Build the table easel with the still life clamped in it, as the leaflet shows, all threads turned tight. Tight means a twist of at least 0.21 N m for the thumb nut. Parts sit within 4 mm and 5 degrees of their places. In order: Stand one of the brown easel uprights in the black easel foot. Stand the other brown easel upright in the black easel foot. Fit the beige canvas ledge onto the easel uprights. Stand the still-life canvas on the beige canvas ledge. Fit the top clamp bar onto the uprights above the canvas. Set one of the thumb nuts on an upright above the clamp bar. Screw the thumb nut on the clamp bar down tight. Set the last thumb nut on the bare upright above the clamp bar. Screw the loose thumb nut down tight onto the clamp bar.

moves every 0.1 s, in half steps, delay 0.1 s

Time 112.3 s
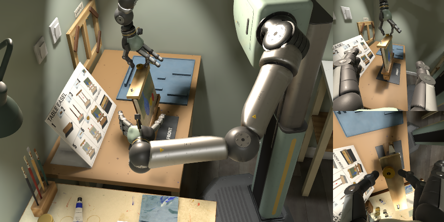C540 R466724595517599498596483479044t500468645i523601631m500530647r477603629e499620648 L475721502495515599600500505126t500576645i523426647m500426647r477426647e552687437

R503500501481400503500e497504495
R503498501481398503500
R504498502481398503500e495510496
R501498502482398505500
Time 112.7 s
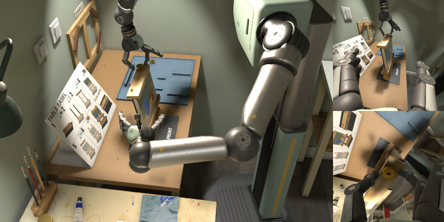C540 R466724595517599497583487554044t500468645i523601631m500530647r477603629e499620648 L475721502495515599600500505126t500576645i523426647m500426647r477426647e552687437

R502500503482400505500e498500494
R502498503481400503500e498500494
R503498501481398503500e497506495
R503498501481398503500e497506495
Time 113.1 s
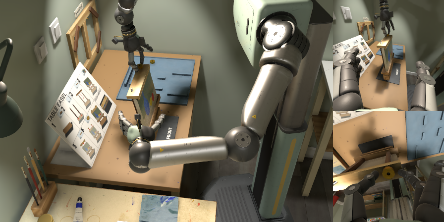C540 R466724595517599497524499597044t500468645i523601631m500530647r477603629e499621649 L475721502495515599600500505126t500576645i523426647m500426647r477426647e552687437

R504500502481396503500
R502500503483404504500e497504495
R503498501485420503500
R504498502489442502500
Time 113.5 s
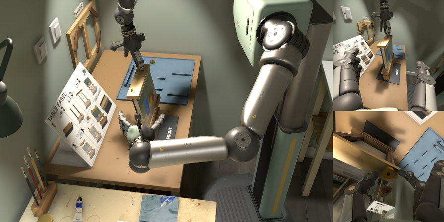C540 R466724595517599498452510587044t500468645i523601631m500530647r477603629e499621648 L475721502495515599600500505126t500576645i523426647m500426647r477426647e552687437

R502498503494468502500
hold
hold
R501498502502504499500t500502500i500502498m500497500
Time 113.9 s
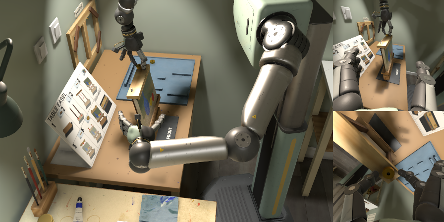C540 R466724595517599497435513575044t500468645i523601631m500530647r477603629e499620648 L475721502495515599600500505126t500576645i523426647m500426647r477426647e552687437

R503498501502508499500t500505500m500494500
Rt500509500m500491500
R502500503500504500500t500511500m500489500
Rt500512500m500494500
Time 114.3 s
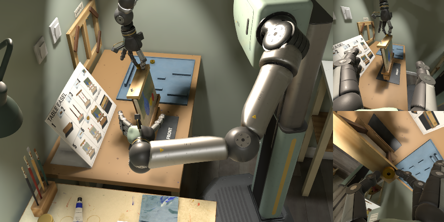C540 R466724595517599497438513577032t500474645i523600632m500523647r477603629e499620648 L475721502495515599600500505126t500576645i523426647m500426647r477426647e552687437

R504498502500502500500t500505500
R504498502501504502500t500506497i500501499m500487495r500498502
R502500503501506502500t500513494i500499501m500474489r500494505
R501500502504524499500t500520491i500495504m500466483
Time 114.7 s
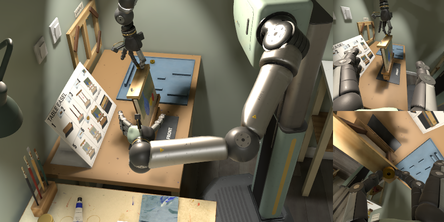C540 R466724595516599498440512579025t500478645i523599632m500520647r477602630e499620648 L475721502495515599600500505126t500576645i523426647m500426647r477426647e552687437

R503498501509548499500i500494505m500468484r500494505
R503498501513574498500t500521491i500493505m500468484r500494505
R504498502518596498500i500494504r500493505
R504498502519606497500i500495503r500493505
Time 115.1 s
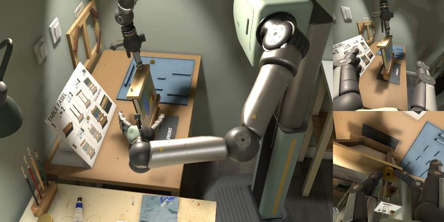C540 R466725595517599498478506597023t500479645i523592638m500519646r477595636e499623649 L475721502495515599600500505126t500576645i523426647m500426647r477426647e552687437

R501498502519610497500i500494503r500494504
R501498502519610497500i500494504r500494504e496516501
R501498502519608497500i500493504e497498492
R503498501519606497500
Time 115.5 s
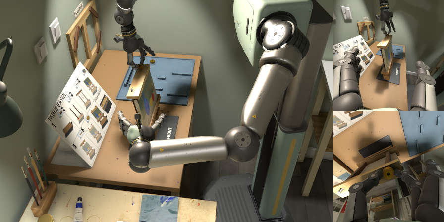C540 R466725595517599498557492582023t500479644i523586642m500519646r477587641e498627651 L475721502495515599600500505126t500576645i523426647m500426647r477426647e552687437

R503498501519608497500i500498501r500499500e498500494
R503498501519606497500i500498501
R503498501521608498500e498498494
R501498502521608498500r500497501e498496494
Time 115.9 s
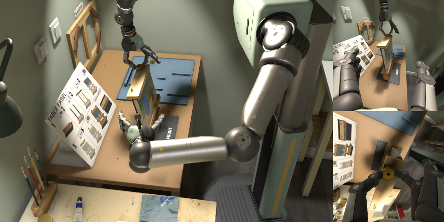C540 R466725595517598497598483515023t500479644i523582644m500519646r477585642e498627651 L475721502495515599600500505126t500576645i523426647m500426647r477426647e552687437

R502498503519608497500r500496502e498502497
R502498503519606497500i500499500r500495502e497500492
R501498502519606497500r500495502
R503498501521608498500e498502497
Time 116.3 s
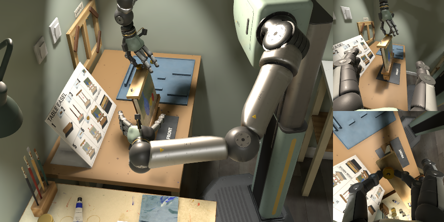C540 R466725595517599498576485437023t500479644i523580644m500519646r477580644e498627651 L475721502495515599600500505126t500576645i523426647m500426647r477426647e552687437

R502498503521608498500i500498501e498498494
R502498503519608497500e498504497
R501498502519608497500e497500492
R501498502519606497500
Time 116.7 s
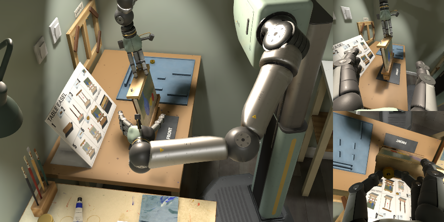C540 R466725595517599497507496400022t500479644i523578645m500519646r477578645e498627651 L475721502495515599600500505126t500576645i523426647m500426647r477426647e552687437

R504498502521610498500e498498494
R502498503519608497500e498496494
R502498503519606497500e497498492
R501498502519610497500e497502492
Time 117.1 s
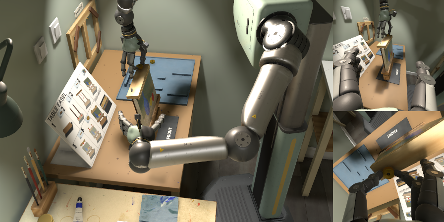C540 R466725595517599497432510427022t500479644i523578645m500519646r477578645e498627651 L475721502495515599600500505126t500576645i523426647m500426647r477426647e552687438

R503498501519606497500
R504498502515586497500
R502498503512560499500
R502498503506532498500
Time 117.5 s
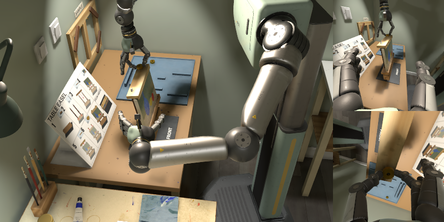C540 R466725595517599497402516489022t500479644i523578645m500519646r477578645e498629652 L475721502495515599600500505126t500576645i523426647m500426647r477426647e552687437

R503498501502512499500
Re498494494
hold
hold
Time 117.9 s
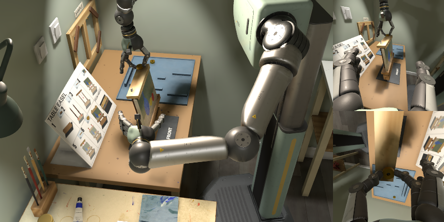C540 R466725595517599497401517499022t500479644i523578645m500519646r477578645e498629652 L475721502495515599600500505126t500576645i523426647m500426647r477426647e552687437

R504498502502502499500t500516494m500475489
R504498502502506499500t500505498m500491497
R501498502500506500500t500499500m500500501
R502498503500504500500m500501500
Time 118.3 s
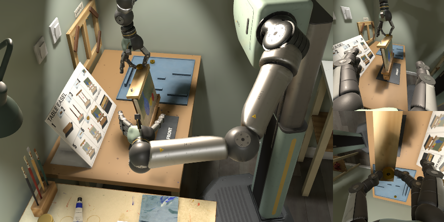C540 R466725595517599497401517502024t500478644i523578645m500520647r477578645e498629652 L475721502495515599600500505126t500576645i523426647m500426647r477426647e552687438

R504498502
R504498502500498500500t500500499m500500499
R503498501497480502500t500497500m500502500
R501498502492458503500t500493500i500508496m500507500r500508496
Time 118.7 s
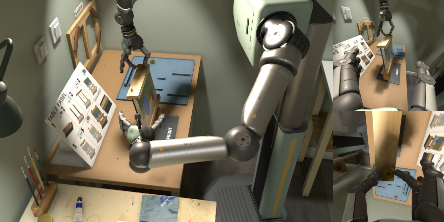C540 R466725595517599497401517501028t500476644i523578645m500522647r477578645e498629652 L475721502495515599600500505126t500576645i523426647m500426647r477426647e552687438

R502498503487430502500t500491500i500514492m500509499r500514492
R504500502482408502500t500494500i500519488r500514492e500480486
R503500501481398503500i500513491m500503500r500513492
R501498502481398503500i500511492r500510493
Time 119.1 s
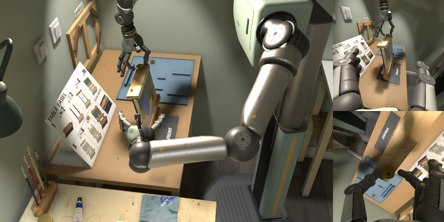C540 R466725595517599497417513446043t500469645i523593637m500530646r477591638e498626651 L475721502495515599600500505126t500576645i523426647m500426647r477426647e552687438

R501498502481398503500i500507495r500509494
R502498503482396505500r500506495
R502498503482398505500i500502498
R504498502482400502500r500502498
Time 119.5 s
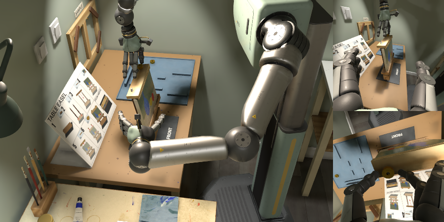C540 R466725595516599497478501402044t500469645i523601631m500530647r477601631e499623649 L475721502495515599600500505126t500576645i523426647m500426647r477426647e552687437

R503498501482398502500
R501498502481396503500i500503497e497506495
R504498502481398503500
R502500503481398503500e496510498
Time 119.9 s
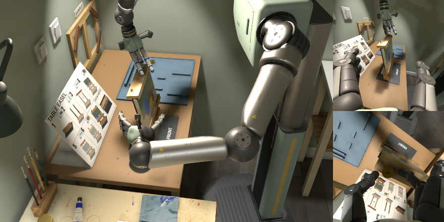C540 R466725595517599497551489415044t500469645i523601631m500530647r477602629e499621648 L475721502495515599600500505126t500576645i523426647m500426647r477426647e552687437

R501498502481396503500
R504500502482398502500e496504493
R503498501481398503500
R503500501481400503500e498500494
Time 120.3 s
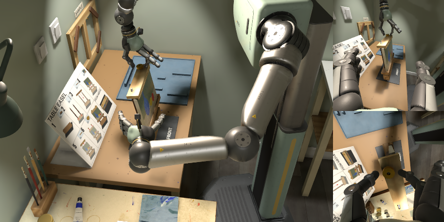C540 R466725595517599498596483477044t500469645i523601631m500530647r477602629e499621648 L475721502495515599600500505126t500576645i523426647m500426647r477426647e552687437

R502498503481398503500e498506497
R504498502481398503500
R503498501481396503500e496508498
R503498501482396505500
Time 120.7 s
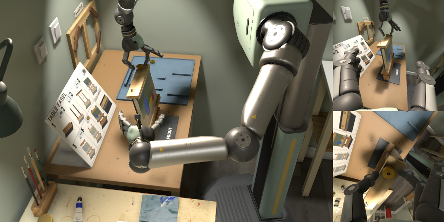C540 R466725595517599497585487552044t500469645i523601631m500530647r477602629e499621648 L475721502495515599600500505126t500576645i523426647m500426647r477426647e552687437

R502500503481398503500e497504495
R502498503481398503500
R503500501481398503500e497504495
R503498501481398503500
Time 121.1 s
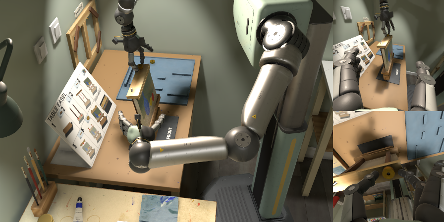C540 R466725595517599497525498597044t500469645i523601631m500530647r477602629e499621648 L475721502495515599600500505126t500576645i523426647m500426647r477426647e552687437

R502498503481396503500e497506495
R501498502483404504500e496508498
R504500502485422503500
R502498503489442502500
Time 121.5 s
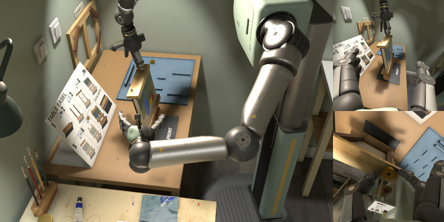C540 R466725595517599498453510588044t500469645i523601631m500530647r477602629e499621649 L475721502495515599600500505126t500576645i523426647m500426647r477426647e552687438

R502498503494468502500
R503498501
hold
R504500502500500500500
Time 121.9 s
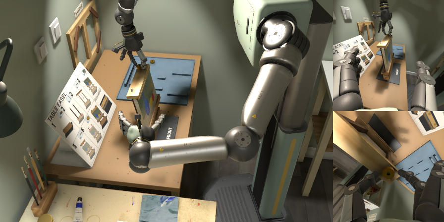C540 R466724595516599497436513576044t500469645i523601631m500530647r477602629e499620648 L475721502495515599600500505126t500576645i523426647m500426647r477426647e552687438

Rt500501500i500502498m500498500
R501500502500504500500t500505500m500495500
R501498502502508499500t500508500m500492500
R504498502502506499500t500511500m500489500
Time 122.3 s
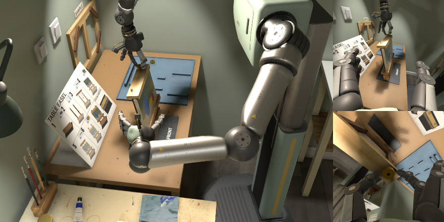C540 R466725595517599497438513577039t500471645i523600631m500527647r477602629e499620648 L475721502495515599600500505126t500576645i523426647m500426647r477426647e552687438

R504498502500504500500t500511500m500489500
Rt500503499i500502498m500494498
R503500501500502500500t500512495i500500499m500479491r500497503
R503500501t500522490i500497502m500465481r500495505
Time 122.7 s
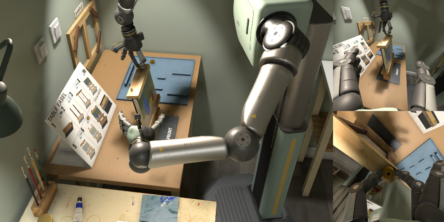C540 R466725595517599497440512579026t500477645i523600632m500521647r477602629e499620648 L475721502495515599600500505126t500576645i523426647m500426647r477426647e552687438

R501498502501506502500t500527487i500495504m500460477r500494505
R501498502504524499500i500495504m500462478r500494505
R503498501509548499500t500528487i500497502m500461477r500494505
R503496501513576498500i500498502r500493505
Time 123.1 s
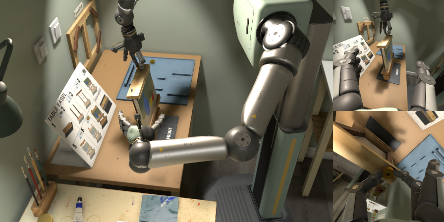C540 R466725595517599498451511587022t500479644i523592638m500518646r477596635e499621649 L475721502495515599600500505126t500576645i523426647m500426647r477426647e552687438

R502496503518596498500i500498501r500493505
R502498503519606497500
R501498502519610497500t500527488r500496503
R503498501519610497500e496512498
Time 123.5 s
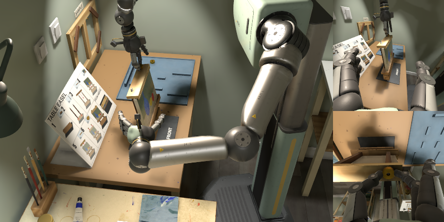C540 R466725595517599498521499598022t500479644i523586642m500519646r477589640e498626651 L475721502495515599600500505126t500576645i523426647m500426647r477426647e552687438

R503498501519608497500i500503498r500499500e498498494
R503496501519608497500
R503498501519604497500e498498494
R502498503516588499500
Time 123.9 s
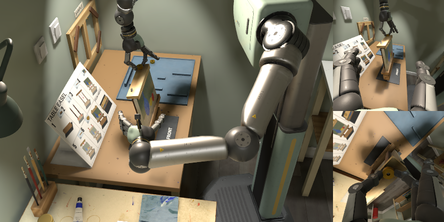C540 R466725595517598497585487551022t500479644i523585643m500519646r477584643e498628651 L475721502495515599600500505126t500576645i523426647m500426647r477426647e552687438

R501498502512564499500
R501498502506534498500
hold
hold
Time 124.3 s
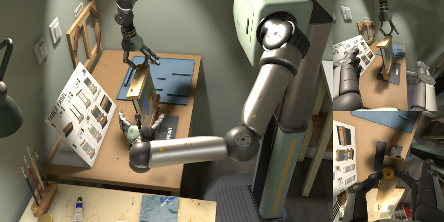C540 R466725595517598497598483514022t500479644i523585642m500519646r477583644e498628651 L475721502495515599600500505126t500576645i523426647m500426647r477426647e552687437

R504498502503514501500e499496496
R504496502506530501500
R503496501507534500500
R501498502506536498500e497498492
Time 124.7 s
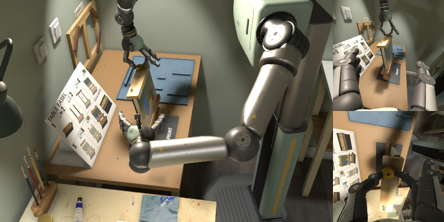C540 R466725595517599498599483499022t500479644i523585642m500519646r477583644e498628651 L475721502495515599600500505126t500576645i523426647m500426647r477426647e552687438

R501498502506536498500e500488493
R502496503507534500500
R504498502507534500500
R503498501504534499500
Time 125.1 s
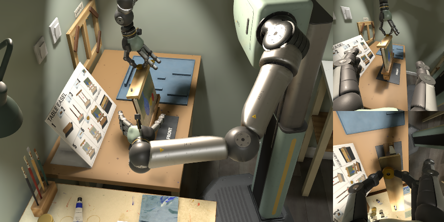C540 R466725595517599498595483472022t500479644i523585642m500519646r477583644e498627651 L475721502495515599600500505126t500576645i523426647m500426647r477426647e552687438

R501498502504534499500
R502498503507536500500
R502496503507536500500e499492491
R503496501506534498500e499484488
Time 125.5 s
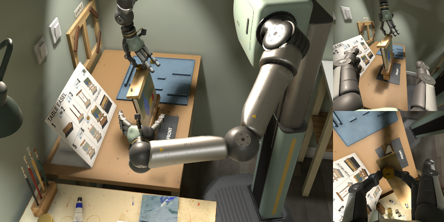C540 R466725595517599498584485448022t500479644i523586642m500519646r477583644e498629652 L475721502495515599600500505126t500576645i523426647m500426647r477426647e552687438

R503498501506534498500
R501498502507534500500
R502498503507536500500
R501498502507536500500
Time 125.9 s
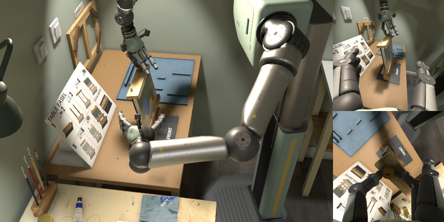C540 R466725595517599498567487427022t500479644i523586642m500519646r477583644e498627651 L475721502495515599600500505126t500576645i523426647m500426647r477426647e552687438

R501496502506534498500e497500492
R503496501506534498500e499492491
R501498502507536500500e500488493
R501498502506534501500
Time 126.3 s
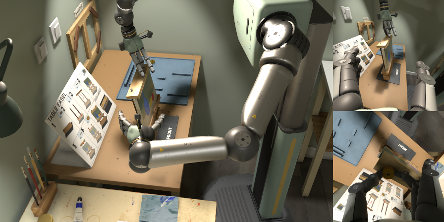C540 R466725595517598498546490412023t500479644i523586642m500519646r477583644e498627651 L475721502495515599600500505126t500576645i523426647m500426647r477426647e552687438

R501498502504526499500
R501498502503518501500
R501498502503514501500
R501498502503512501500
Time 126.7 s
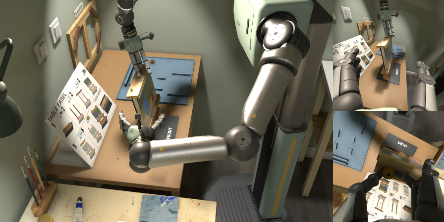C540 R466725595517599497530493405023t500479644i523586642m500519646r477583644e498627651 L475721502495515599600500505126t500576645i523426647m500426647r477426647e552687438

R498498501502512499500
R498498501502514499500
R498498501503522501500
R497498502506530501500
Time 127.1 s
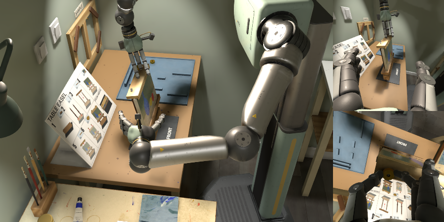C540 R467725595517598497520494402021t500480644i523586642m500518646r477583644e498628651 L476721502495515599600500505126t500576645i523426647m500426647r477426647e552687438

R497498502507534500500e497500492
R497498502507534500500e499492491
R498498501504526499500
R501498502503518501500e499492491
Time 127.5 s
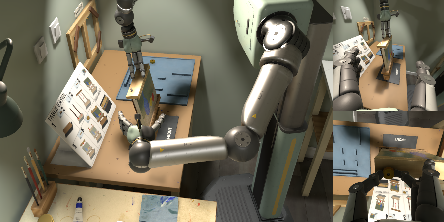C540 R466725595517599498496498400021t500480644i523586642m500518646r477583644e498628651 L475721502495515599600500505126t500576645i523426647m500426647r477426647e552687438

R501498502503514501500
R501498502503512501500
R501498502503512501500
R501498502502512499500
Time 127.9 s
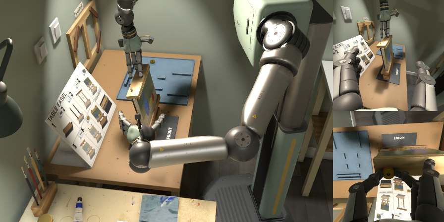C540 R466725595517599498487500401021t500480644i523586642m500518646r477583644e498627651 L475721502495515599600500505126t500576645i523426647m500426647r477426647e552687438

R501498502502514499500
R502498503503514501500
R502498503503512501500
R503498501503512501500
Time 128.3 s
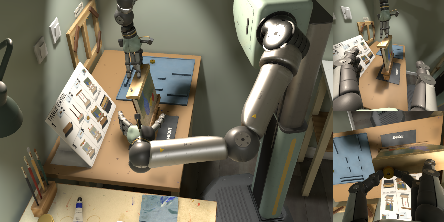C540 R466725595517599497478501402021t500480644i523586642m500518646r477583644e498627651 L475721502495515599600500505126t500576645i523426647m500426647r477426647e552687438

R501498502503514501500
R501498502500500500500
hold
hold
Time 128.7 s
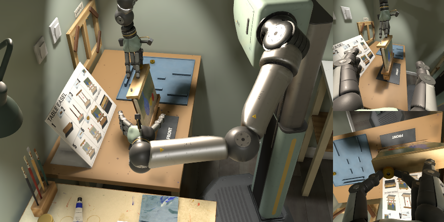C540 R466725595517599497476502403021t500480644i523586642m500518646r477583644e498628651 L475721502495515599600500505126t500576645i523426647m500426647r477426647e552687438

hold
R504498502
Rt500524488m500464481r500505497
R503498501500498500500t500511496i500501499m500483494r500503499
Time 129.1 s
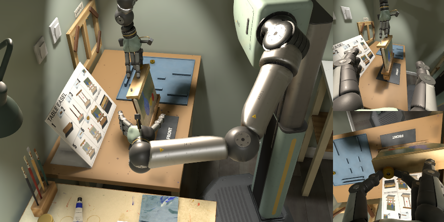C540 R466725595517599497476502403021t500480644i523586642m500518646r477583644e498628651 L475721502495515599600500505126t500576645i523426647m500426647r477426647e552687438

R501498502498494501500t500499500i500501500m500499500r500500501
Rm500501500
R504500502500498500500i500501499
Rt500500499
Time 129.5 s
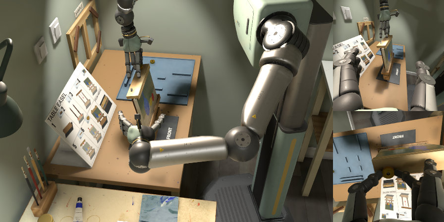C540 R466725595516599497479501402025t500478644i523586642m500520646r477582644e498628652 L475721502495515599600500505126t500576645i523426647m500426647r477426647e552687438

R503498501t500498500i500503499m500502500r500505497
R499486503500504500500t500494500i500506497m500506500r500508495
R497466502502508499500t500489500i500510493m500511500r500509494e503476491
R493448504t500487500i500511492m500512500r500512492e507456486
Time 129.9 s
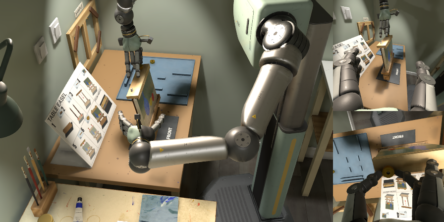C540 R466723595517599497477501403032t500474644i523589640m500524646r477585643e498627651 L475721502495515599600500505126t500576645i523426647m500426647r477426647e552687438

R492436506t500487500i500508494m500512500r500516488e511452488
R495452529493488504500t500488500i500505496m500511500
R500480565486472507500i500504496r500508494
R505514595481462508500t500496500i500504496
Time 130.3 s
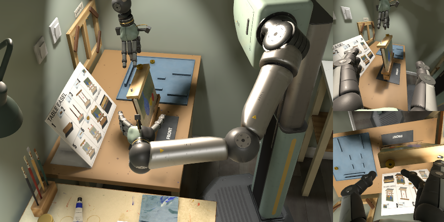C540 R464712599515599495482498402060t500460644i523599632m500538646r477598633e501618653 L475721501495515599600500505126t500576645i523426647m500426647r477426647e552687438

R508540607478456510500r500503497
R511554610479454512500i500503498
R513556607479454512500e550546582
R512554602482454512500i500504496e551556577
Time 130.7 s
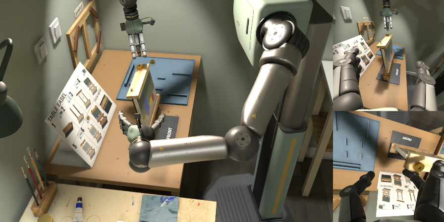C540 R465721622511598485515483403065t500458644i523600632m500541646r477601630e512624673 L475721502495515599600500505126t500576645i523426647m500426647r477426647e552687438

R512554605486452514500r500501499e549562566
R510554606488454515500e544558552
R511554603491456515500i500501499e542542542
R512556605494456516500e541538537
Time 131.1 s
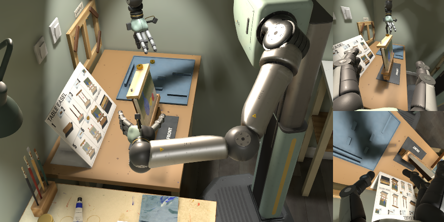C540 R467733644509597477549476416065t500458644i523603629m500541646r477602629e523636689 L475721502495515599600500505126t500576645i523426647m500426647r477426647e552687438

R512554605496456519500e539538530
R512552605498456518500e532534522
R511552603502458518500
R511554603505458516500
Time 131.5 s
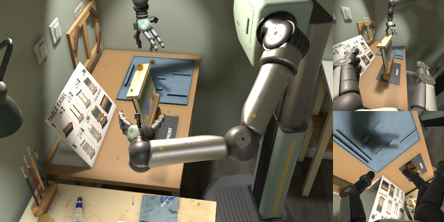C540 R469746667504597477576482437065t500458644i523603629m500541646r477603629e532644696 L475721502495515599600500505126t500576645i523426647m500426647r477426647e552687438

R511554603507456514500e506528506
R511554603510456512500e500530500
R512554605512456511500e492524496
R511552603514454510500e483522492
